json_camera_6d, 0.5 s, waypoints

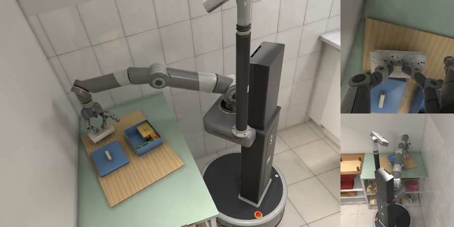R -407 80 1451, 13 73 67, 76 -51 40, 17, tips 0 -20 175, 30 110 169, 0 21 177, -30 109 168. Base. Camera 1019, -16 -75 -64
{"arm": {"position": [-0.407, 0.080, 1.451], "rotation": [-0.634, -0.458, 0.623, 0.762, -0.506, 0.404], "gripper": 0.017, "thumb": [0.000, -0.020, 0.175], "index": [0.030, 0.110, 0.169], "middle": [0.000, 0.021, 0.177], "ring": [-0.030, 0.109, 0.168]}, "base": [0.000, 0.000, 0.000]}

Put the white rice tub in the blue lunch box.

{"arm": {"position": [-0.339, 0.057, 1.403], "rotation": [-0.924, -0.158, 0.349, 0.364, -0.647, 0.670], "gripper": 0.003, "thumb": [0.000, -0.002, 0.168], "index": [0.030, 0.099, 0.175], "middle": [0.000, -0.007, 0.166], "ring": [-0.030, 0.095, 0.177]}, "base": [0.000, 0.000, 0.000]}
